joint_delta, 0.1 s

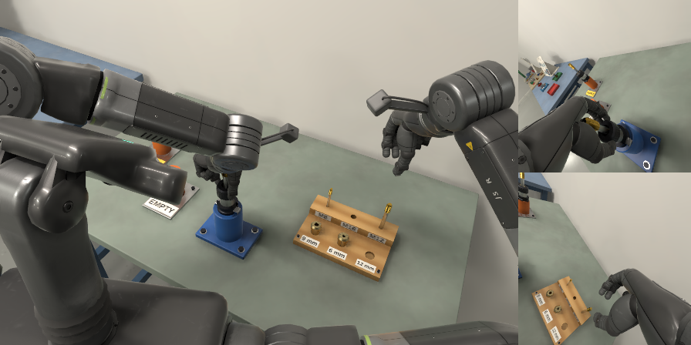R joints -25 102 75 108 -83 90 -155, 430 -386 273, 0 0 -100, 100 9 0, 32, tips 15 23 124, 24 70 125, 6 70 126, -10 40 66, -22 39 59. L joints 159 -14 -122 95 120 -72 118, 429 -77 162, 0 0 -100, -84 -55 0, 35, tips 15 -22 124, 24 -72 126, 6 -72 125, -9 -40 65, -21 -39 59. Torso joints 180. Camera -98 -204 710, 72 8 -69, 13 -99 2

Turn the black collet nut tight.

R500502500500500500501499t500500500i500500500m500500500r500500499l500500500 L447590559577355537423484t502477493i498512497m500510496r500500497l500500498
